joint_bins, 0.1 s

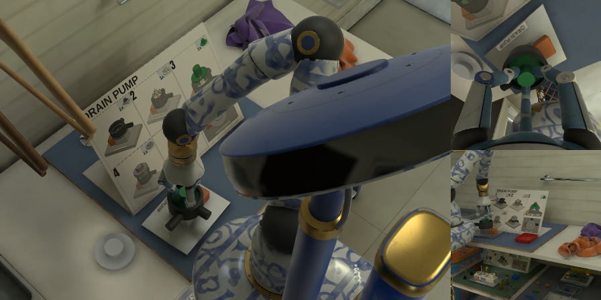R joints 67 41 75 140 -60 47 -156, 354 -12 119, 0 0 -100, -86 -50 0, 23, tips 0 -20 145, 18 10 145, -17 9 145. Torso joints 510. Base. Camera -218 530 1355, 38 -46 -80, -75 -66 2

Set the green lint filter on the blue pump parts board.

129 127 130 128 130 129 127 15 128 128 128 128 128 128 128 128 128 128 128 128 128
